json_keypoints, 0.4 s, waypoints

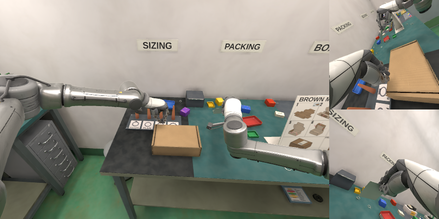R 769 -195 1010, 75 -9 -66, 65 -12 75, 0, tips 17 42 134, 25 54 135, 7 56 135, -11 46 60. L 711 111 941, 7 -12 -99, -50 86 -14, 0, tips 17 -43 134, 26 -56 136, 7 -56 136, -11 -43 71. Base. Head 9 37. Camera 144 11 1447, 79 12 -61, 15 -99 0
{"right": {"points": [679.7, -183.4, 1089.5, 762.7, -193.5, 1002.8, 775.7, -195.8, 1017.9], "thumb": [17.2, 42.2, 134.0], "index": [25.1, 53.7, 135.3], "middle": [6.9, 55.8, 135.4], "ring": [-10.7, 46.4, 60.4]}, "left": {"points": [702.5, 125.0, 1059.7, 705.6, 119.1, 939.5, 715.6, 102.0, 942.2], "thumb": [17.3, -43.2, 134.5], "index": [25.7, -55.9, 136.1], "middle": [6.5, -56.2, 135.8], "ring": [-10.9, -43.4, 71.5]}, "base": [0.0, 0.0, 0.000], "head": [0.149, 0.645]}

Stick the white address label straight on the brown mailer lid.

{"right": {"points": [621.0, -107.8, 1087.7, 708.6, -106.2, 1005.0, 720.9, -109.2, 1020.5], "thumb": [13.2, 52.1, 129.8], "index": [24.1, 48.7, 133.3], "middle": [6.9, 51.7, 133.3], "ring": [-10.6, 46.1, 60.7]}, "left": {"points": [701.1, 126.6, 1060.9, 704.7, 121.1, 940.7, 714.8, 104.0, 943.4], "thumb": [22.5, -82.5, 112.3], "index": [19.5, -35.3, 125.7], "middle": [4.6, -36.5, 123.2], "ring": [-10.9, -43.4, 68.5]}, "head": [0.148, 0.645]}
